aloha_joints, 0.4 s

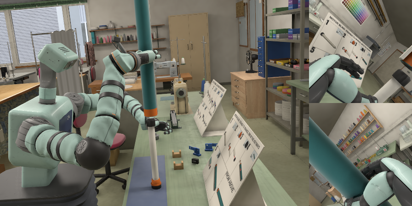R joints 78 60 -12 114 99 -59 124, 472 -74 529, -6 100 0, 100 6 0, 44, tips 12 9 104, 17 65 105, 3 66 105. L joints 74 64 -75 114 68 14 94, 490 3 215, -26 -96 0, -96 26 0, 51, tips 13 -7 105, 18 -71 106, 4 -71 105. Torso joints 201. Base. Camera 510 -1244 599, -2 98 -21, 100 0 -8
[1.295, 1.113, -1.304, 1.983, 1.187, 0.250, 1.641, 0.63, 0.013, -0.007, 0.105, 0.018, -0.071, 0.106, 0.004, -0.071, 0.105, 1.358, 1.045, -0.206, 1.997, 1.727, -1.028, 2.169, 0.54, 0.012, 0.009, 0.104, 0.017, 0.065, 0.105, 0.003, 0.066, 0.105, 0.201, 0.000, 0.000, 0.000]

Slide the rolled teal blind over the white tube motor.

[1.137, 0.994, -1.084, 1.992, 1.359, 0.043, 1.477, 0.52, 0.013, -0.011, 0.105, 0.018, -0.067, 0.106, 0.004, -0.066, 0.105, 1.351, 1.065, -0.217, 2.046, 1.648, -1.029, 2.260, 0.36, 0.016, 0.035, 0.099, 0.017, 0.049, 0.102, 0.004, 0.056, 0.103, 0.201, 0.000, 0.000, 0.000]
